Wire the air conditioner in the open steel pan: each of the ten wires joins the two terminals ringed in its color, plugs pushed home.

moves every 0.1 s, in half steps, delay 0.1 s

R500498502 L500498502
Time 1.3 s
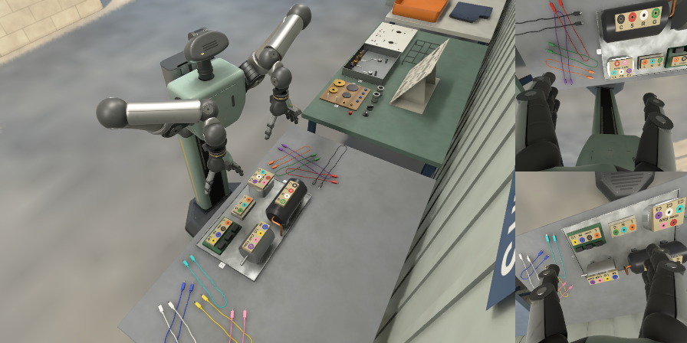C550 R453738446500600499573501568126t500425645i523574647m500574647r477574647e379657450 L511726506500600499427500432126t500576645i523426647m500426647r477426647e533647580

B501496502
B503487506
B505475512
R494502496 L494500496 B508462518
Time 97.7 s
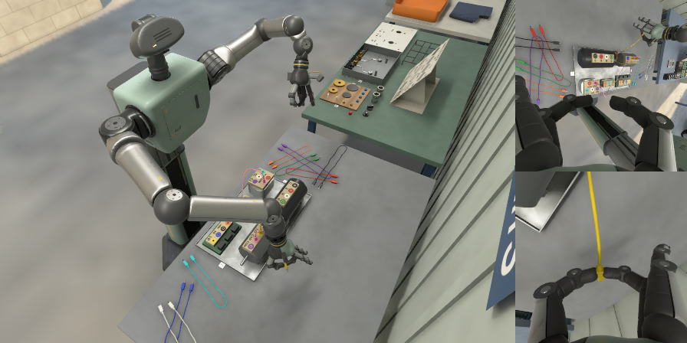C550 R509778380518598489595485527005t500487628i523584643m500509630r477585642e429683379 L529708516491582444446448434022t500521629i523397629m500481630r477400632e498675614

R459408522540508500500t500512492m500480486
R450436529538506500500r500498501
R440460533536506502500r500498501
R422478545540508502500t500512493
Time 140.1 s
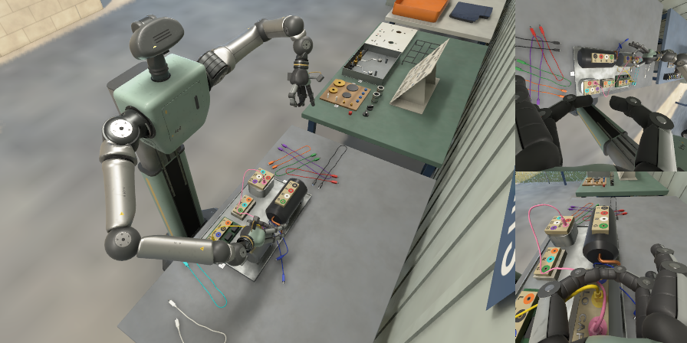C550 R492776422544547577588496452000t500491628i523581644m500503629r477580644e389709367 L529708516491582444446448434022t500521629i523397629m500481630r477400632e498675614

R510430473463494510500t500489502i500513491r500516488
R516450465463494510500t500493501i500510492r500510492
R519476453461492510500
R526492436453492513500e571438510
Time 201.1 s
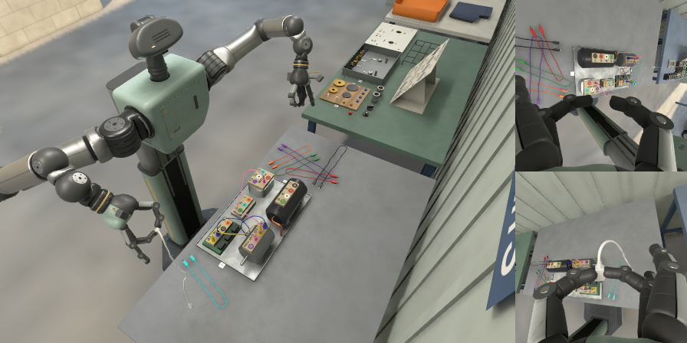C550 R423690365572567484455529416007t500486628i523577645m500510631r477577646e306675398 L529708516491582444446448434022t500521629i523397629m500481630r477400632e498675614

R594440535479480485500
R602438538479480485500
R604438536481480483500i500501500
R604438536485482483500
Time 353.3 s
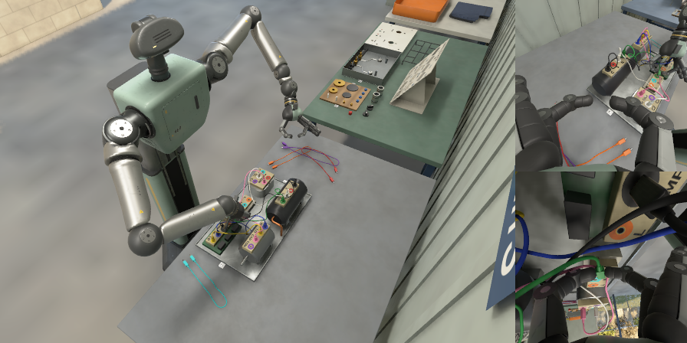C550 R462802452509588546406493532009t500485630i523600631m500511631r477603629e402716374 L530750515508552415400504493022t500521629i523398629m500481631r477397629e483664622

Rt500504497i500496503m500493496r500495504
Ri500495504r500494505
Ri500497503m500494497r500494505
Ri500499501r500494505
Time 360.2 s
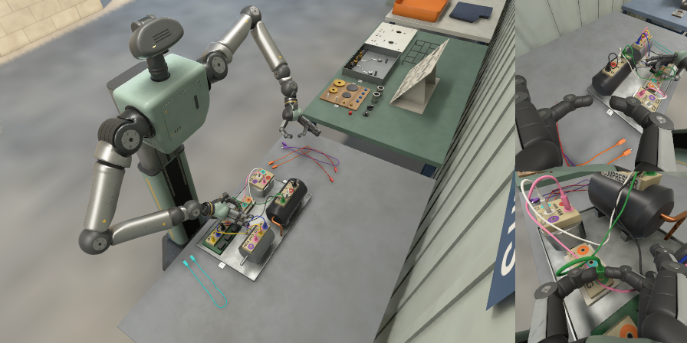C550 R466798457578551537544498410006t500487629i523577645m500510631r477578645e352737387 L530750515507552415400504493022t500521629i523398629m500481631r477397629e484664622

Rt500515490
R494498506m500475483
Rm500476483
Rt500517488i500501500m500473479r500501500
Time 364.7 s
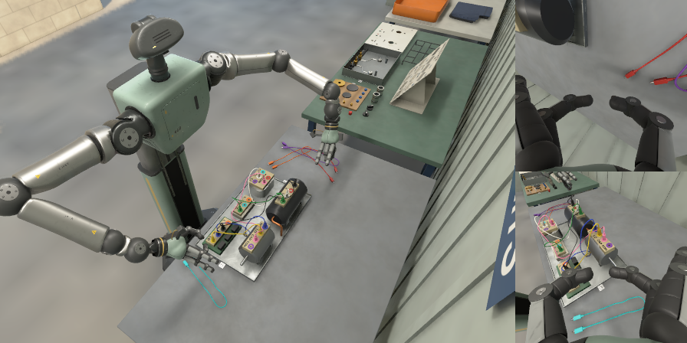C550 R440753389578550537544498410021t500480629i523602629m500518630r477601630e326666379 L570780505497584445555547569022t500521629i523398629m500481631r477397629e515701590

R493482454 L518548497508544457500e505506486
R497490476 L514556497508542457500
R498496494 L510562499508540459500
L506556500504530470500
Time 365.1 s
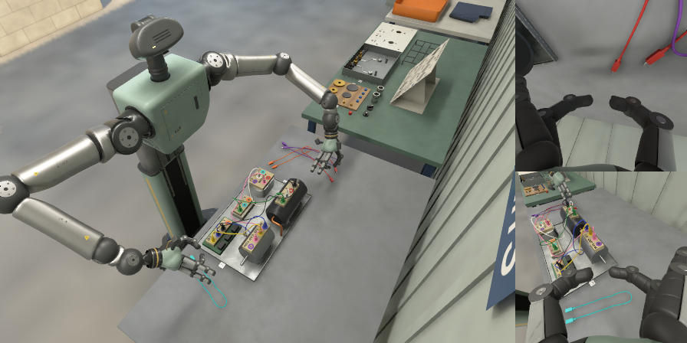C550 R439750380578550537544498410021t500480629i523602629m500518630r477601630e326664380 L574791504508587451585520549022t500521629i523398629m500481631r477397629e517703587

L504548502503520480500
L502528500501510490500
hold
hold
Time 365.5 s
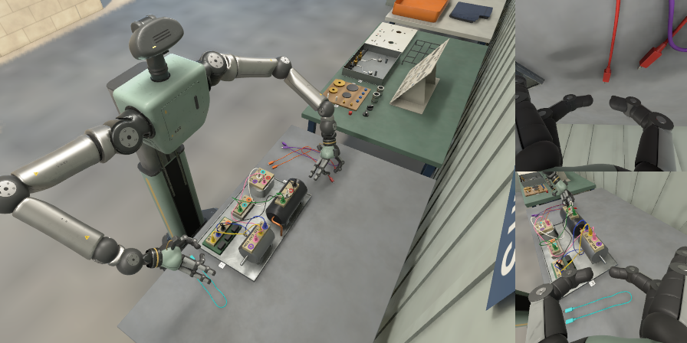C550 R439750380578550537544498410021t500480629i523602629m500518630r477601630e326664380 L576800503512586451593508537022t500521629i523398629m500481631r477397629e516706585

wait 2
L500498502
R500500504 L500498504
hold
L500498502
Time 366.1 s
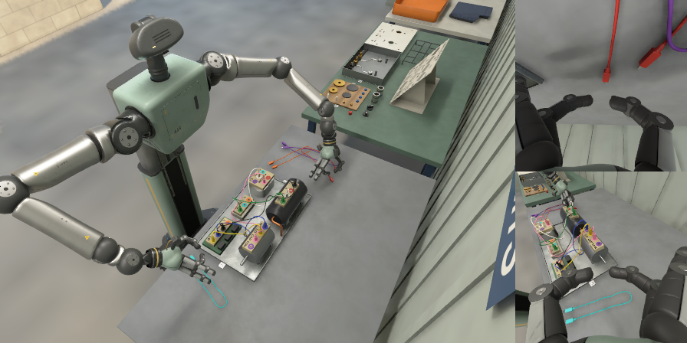C550 R439750380578550537544498410021t500480629i523602629m500518630r477601630e326665380 L576800504512586451592508537022t500521629i523398629m500481631r477397629e516706585

hold
hold
L500508502
L500518502500502500500
L500526502500504500500
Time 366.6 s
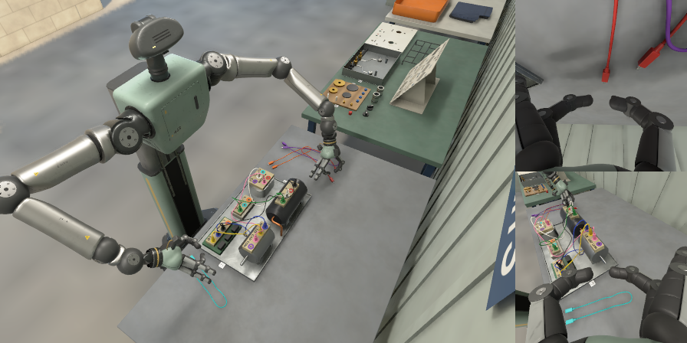C550 R439750381578550537544498410021t500480629i523602629m500518630r477601630e326665380 L576800504512586451592508537022t500521629i523398629m500481631r477397629e516707585

L502530502
L500532502
L498528502
L496524500
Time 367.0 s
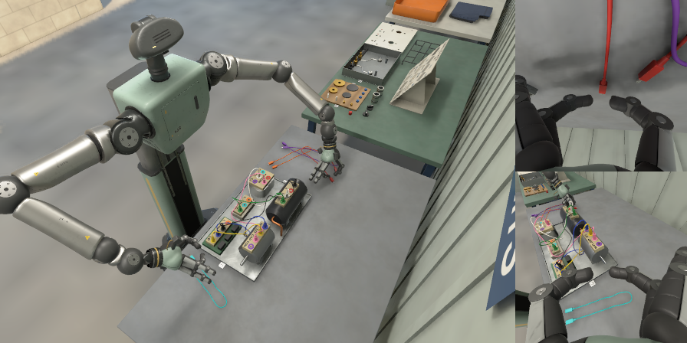C550 R439750381578550537544498410021t500480629i523602629m500518630r477601630e326665380 L577808504511587451593508536022t500521629i523398629m500481631r477397629e517711581

L498518500
L498514502
L500510502
L498506502
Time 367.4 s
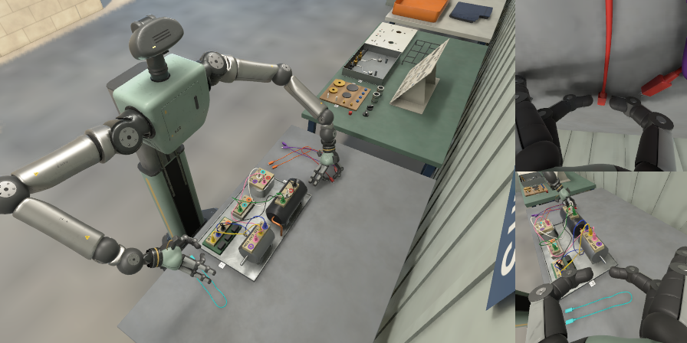C550 R439750381578550537544498410021t500480629i523602629m500518630r477601630e326665380 L577812504512586451593508536021t500520629i523398629m500481631r477397629e517712580

hold
Lt500500501m500502500
Lt500496501m500505500
hold
Lm500505500
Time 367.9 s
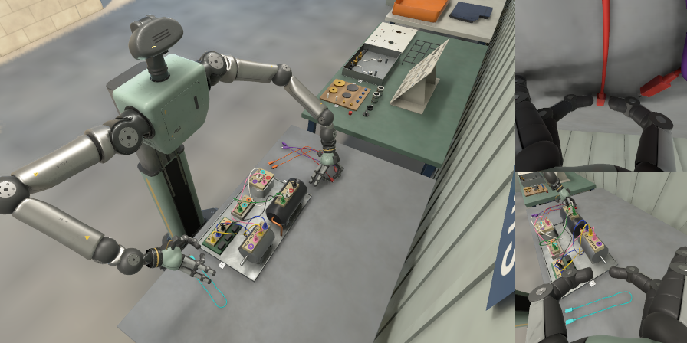C550 R439750381578550537544498410021t500480629i523602629m500518630r477601630e326665380 L577812504512586451593507536018t500519628i523398629m500483631r477397629e517712580

Lt500497501m500505500
Lm500505500
Lt500497501m500505500
Lt500501500i500501501m500502499r500501501
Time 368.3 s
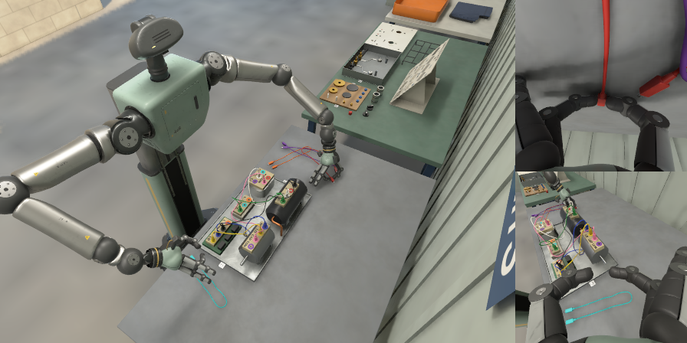C550 R439750381578550537544498410021t500480629i523602629m500518630r477601630e326665380 L577812504512586451593507536009t500515629i523398629m500489631r477397629e517712580

Lt500499499i500505504m500505497r500504503
Li500506505r500506505
Lt500497499i500506505m500506497r500506505
Li500506505r500506505
Li500506505m500505498r500506505
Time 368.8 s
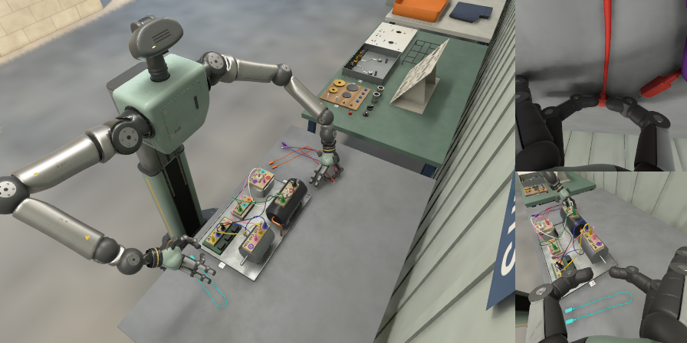C550 R439750381578550537544498410021t500480629i523602629m500518630r477601630e326665380 L577812504511586451593508536008t500515628i523400631m500490630r477403634e517712580

Li500506505r500507505
Li500506505r500504503
L498500502t500496498m500507496r500501500
L498484502t500492496i500506505m500513492
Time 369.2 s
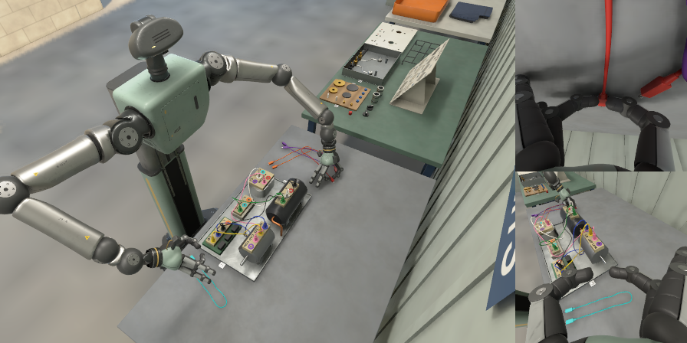C550 R439750381578550537544498410021t500480629i523602629m500518630r477601630e326665380 L577812504511586451593508536008t500515628i523400632m500490631r477409639e517712580

L498462502t500487493i500506505m500519486r500501500
L496436506498498502500t500489494i500506505m500518488r500506503
L491418515494498506500t500492496i500506504m500513493r500507504
L480406531491494511500t500494497m500510495r500507504
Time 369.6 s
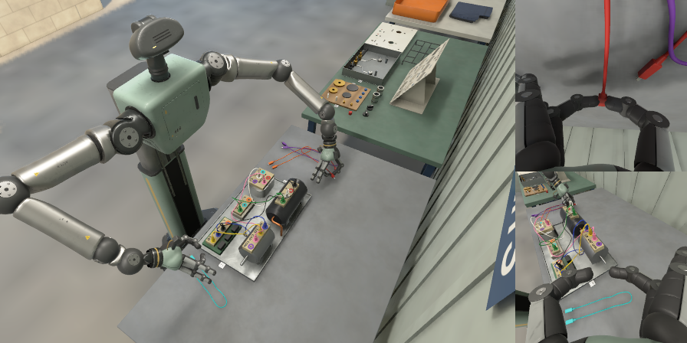C550 R439750381578550537544498410021t500480629i523602629m500518630r477601630e326665380 L576802505510586450593510537006t500514628i523407637m500490630r477412640e516709583

L471404546489492515500i500504502m500511494r500507504
L465408556491488519500t500492496i500504503m500513492r500507503
L463414558491484521500t500491495i500505503m500515491
L462414562491480525500t500489494m500517489
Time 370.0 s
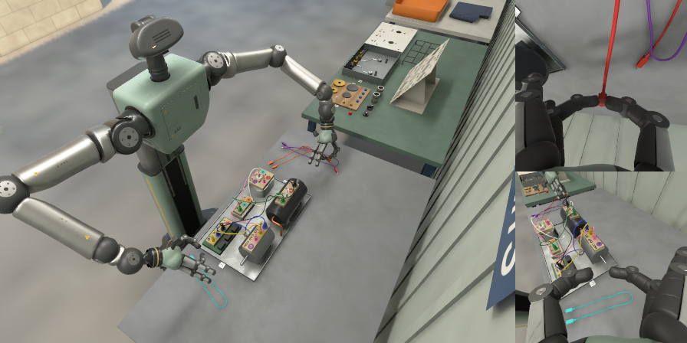C550 R439750381578550537544498410021t500480629i523602629m500518630r477601630e326665380 L570782514505583445588523542007t500514628i523412641m500490630r477421644e512699597

L458420565492478527500t500488493i500501500m500519487
L458418567492474529500t500487492i500501500m500521486
L460420564492472529500i500502501
L461414560492468529500i500504502
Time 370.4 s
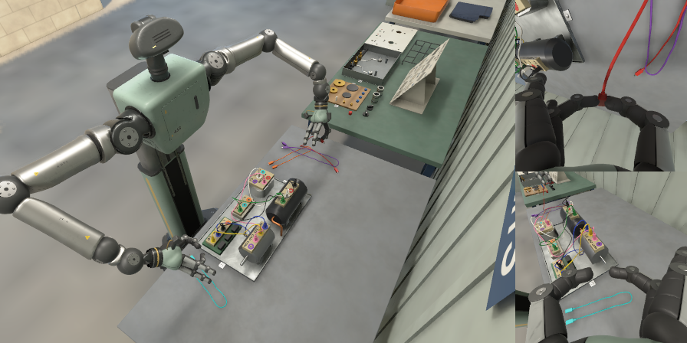C550 R439750381578550537544498410021t500480629i523602629m500518630r477601630e326665380 L560765528499580440573541555006t500514628i523416642m500490630r477423645e502687610

L467408554490468527500
L473402546488468527500e442460541
L476398537487468525500e442470535
L482394527485468523500i500502501e444470529
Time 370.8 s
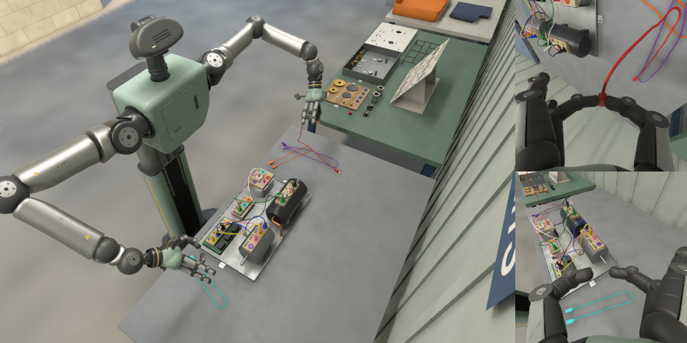C550 R439750381578550537544498410021t500480629i523602629m500518630r477601630e326665380 L553742540500574433545560566006t500514628i523419644m500490631r477423645e485673622

L487392521483468523500
L493392510479470521500
R498498500 L498386504477472519500t500488493m500519487
L500386502477474519500t500490495i500501500m500516490r500501501
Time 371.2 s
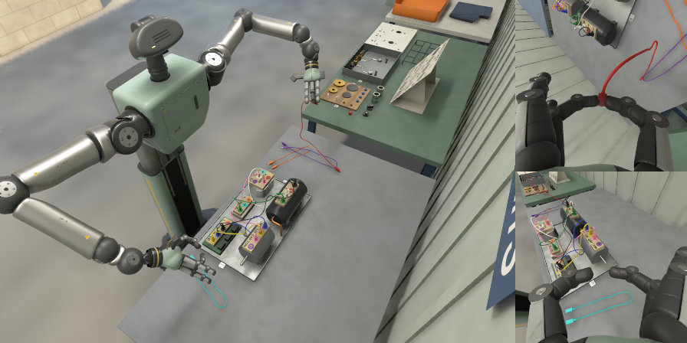C550 R439750381578550537544498410021t500480629i523602629m500518630r477601630e326665380 L551718543506564423519575564006t500514628i523421645m500490631r477423645e474669627

L500390500477476519500t500489493m500518488
L500396500477480517500t500488492i500501500m500520486r500500501
L498410500481484515500t500487492
L498422500483488511500e492514504
